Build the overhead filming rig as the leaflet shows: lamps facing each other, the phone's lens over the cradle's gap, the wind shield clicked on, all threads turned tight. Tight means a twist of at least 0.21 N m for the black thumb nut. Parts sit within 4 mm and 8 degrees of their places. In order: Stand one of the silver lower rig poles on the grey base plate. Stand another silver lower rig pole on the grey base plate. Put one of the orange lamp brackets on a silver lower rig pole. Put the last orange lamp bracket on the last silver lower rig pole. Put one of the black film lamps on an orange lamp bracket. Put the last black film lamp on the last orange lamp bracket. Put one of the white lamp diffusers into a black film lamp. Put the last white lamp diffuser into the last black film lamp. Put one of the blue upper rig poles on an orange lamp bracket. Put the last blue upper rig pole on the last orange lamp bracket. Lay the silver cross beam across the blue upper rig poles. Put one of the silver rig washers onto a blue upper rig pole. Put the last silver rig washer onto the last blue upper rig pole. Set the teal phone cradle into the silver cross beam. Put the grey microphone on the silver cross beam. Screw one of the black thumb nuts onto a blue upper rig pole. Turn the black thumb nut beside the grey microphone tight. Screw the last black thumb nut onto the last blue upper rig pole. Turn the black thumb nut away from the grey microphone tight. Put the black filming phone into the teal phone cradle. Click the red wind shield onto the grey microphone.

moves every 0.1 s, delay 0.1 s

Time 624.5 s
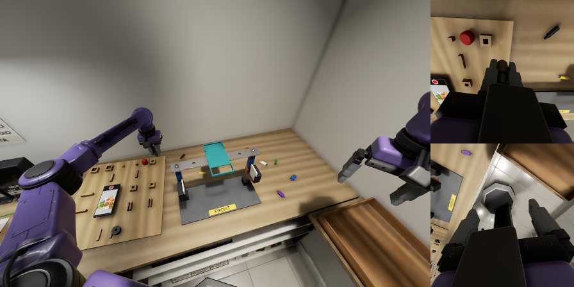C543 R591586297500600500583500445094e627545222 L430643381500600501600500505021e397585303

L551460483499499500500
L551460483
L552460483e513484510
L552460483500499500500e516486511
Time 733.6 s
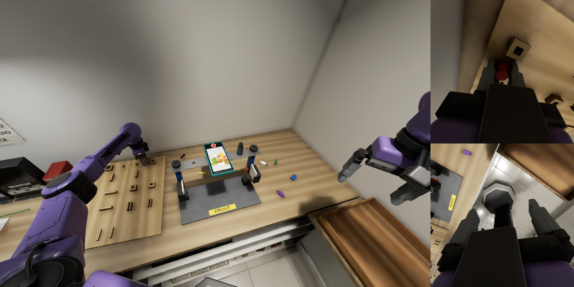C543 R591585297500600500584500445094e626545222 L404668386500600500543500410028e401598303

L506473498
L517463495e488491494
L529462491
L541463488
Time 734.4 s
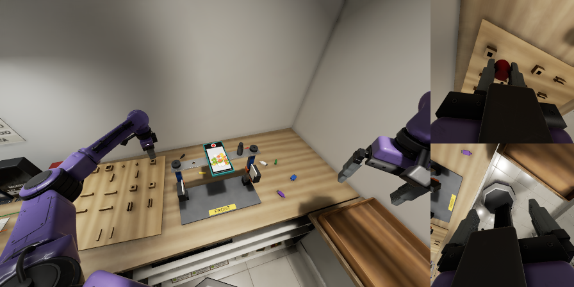C543 R591585297500600500584500445094e626545222 L425645379500600501544501410028e396592300

L552462485e508489509
L552462485e511489511
L552462485500499500500e513489512
L553463485
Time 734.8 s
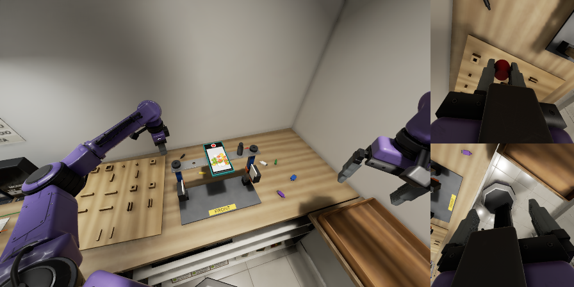C543 R591586297500600500583500445094e626545222 L443631374500600500545500411028e399588304

L553463484500499500500
L553462484499499500500
L552462485e524480516
L551462485499499500500e527481516
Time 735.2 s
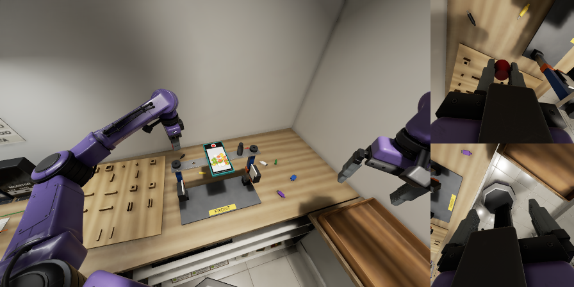C543 R591585297500600500583500445094e626545222 L462618369500600500546500411028e406582309

L551463485500499500500
L553465485500499499500
L555469484500499499500
L557474483e537480512
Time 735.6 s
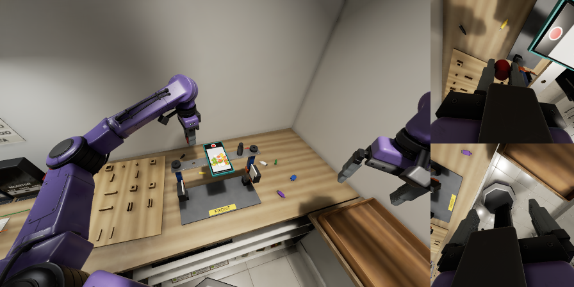C543 R591586297500600500584500445094e627545222 L480606363500600500547500412028e416574314

L558477483500499500500e540482510
L560479482500499500500e545484509
L560480482e547481506
L560482482500499500500e546482502
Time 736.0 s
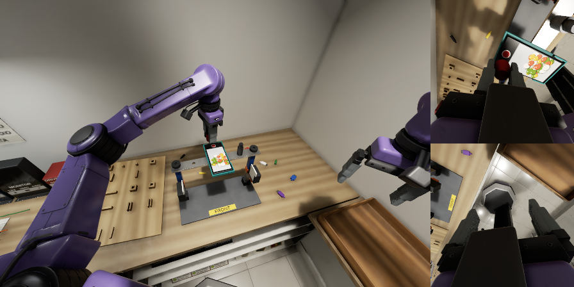C543 R591586297500600500583500445094e626545222 L501598357499600500548500413028e432567317

L559484482e549484500
L554492484501499499500e545491499
L546500486501499499500e538498498
L530504491
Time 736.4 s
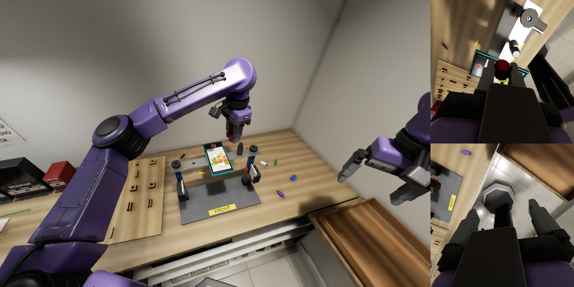C543 R591586297500600500583500445094e626545222 L520594351499600500550500413028e448563317

hold
hold
hold
hold
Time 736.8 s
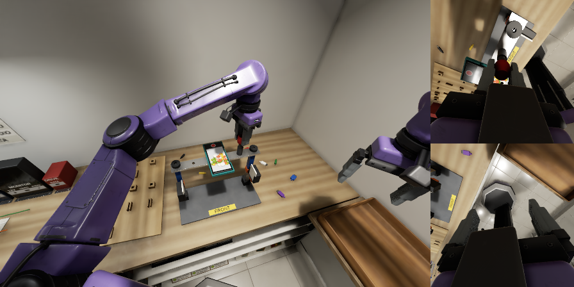C543 R591585297500600500584500445094e626545222 L524595350500600500550500413028e451563317

hold
hold
L500502501
L500504501
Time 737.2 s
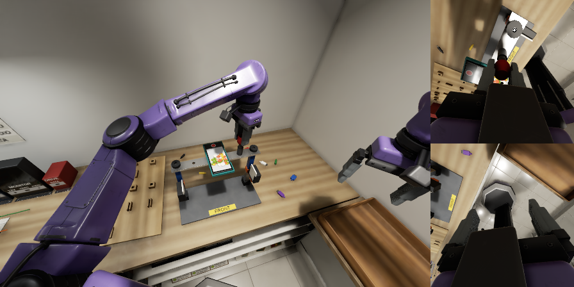C543 R591585297500600500584500445094e626545222 L524595350500600500550500413028e450563317

L500505501
L500505500
L500505500
L500506500
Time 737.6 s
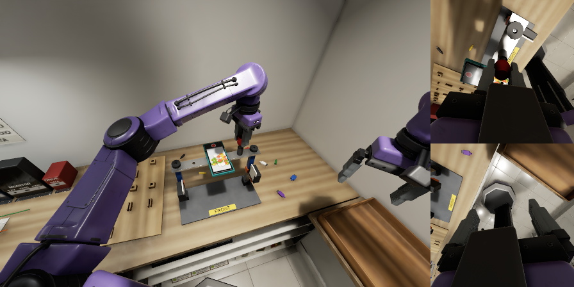C543 R591585297500600500583500445094e626545222 L524597350500600500550500413028e450564317

L500508500
L500509500
L499507500
hold
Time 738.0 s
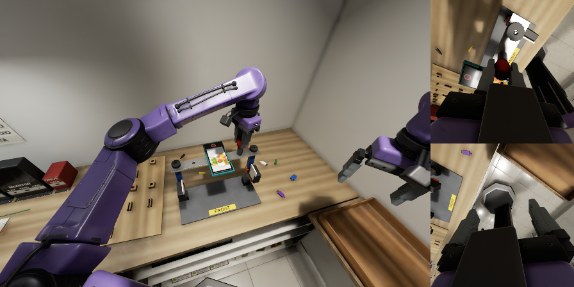C543 R591585297500600500584500445094e626545222 L524600351500600500550500413028e450565317

hold
L500500499
hold
hold
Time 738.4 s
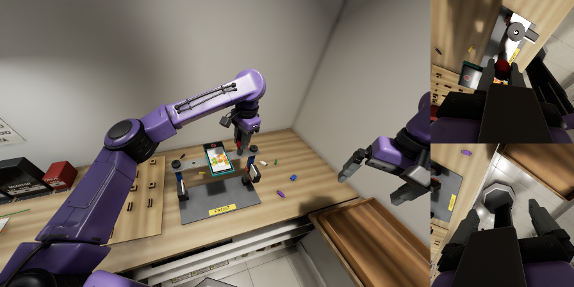C543 R591585297500600500584500445094e626545222 L524600350500600500550500413028e450566318

L500503500
L500506500
L500508500
L500508500
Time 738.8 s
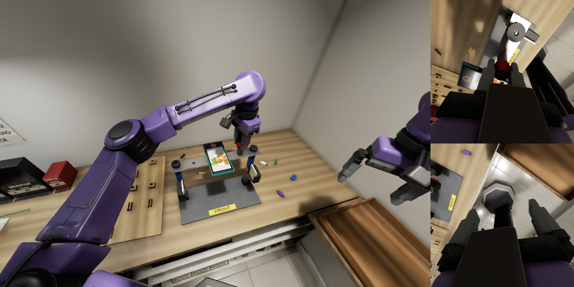C543 R591585297500600500584500445094e626545222 L524601350500600500550500413028e449566318

L500510500
L500513501
L500513501
hold
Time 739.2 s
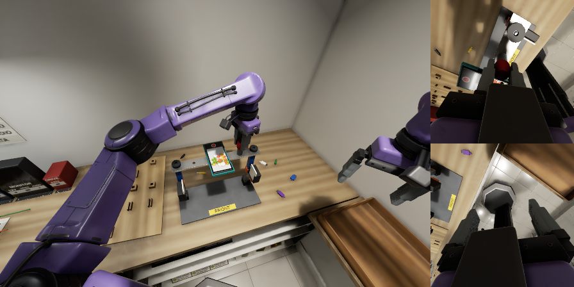C543 R591585297500600501583500445094e627545223 L524602351500600501550501413028e449567319

hold
L499508501
L499504501e501504501
L499499501
L500496501
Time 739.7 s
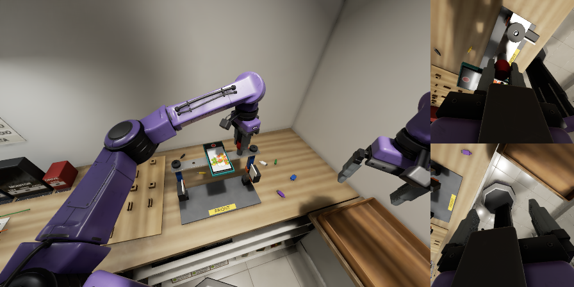C543 R591585297500600500584500445094e626545222 L524602350500600501550500413028e449567318

L500495500
hold
hold
L500499500
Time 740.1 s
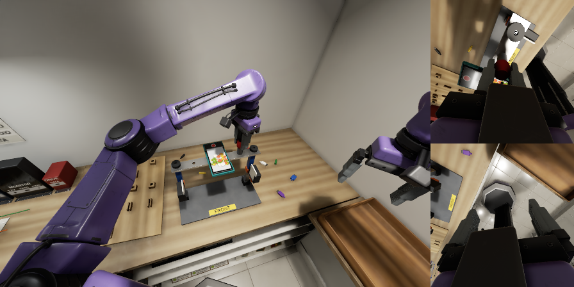C543 R591585297500600500583500445094e626545222 L524600350500600500550500413028e450566318

hold
hold
L499502500
L499504500
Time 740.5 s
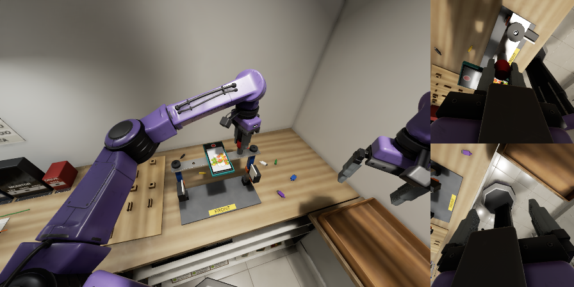C543 R591585297500600500584500445094e626545222 L524600350500600500550500413028e450566317

hold
L500503500
L500501500
hold
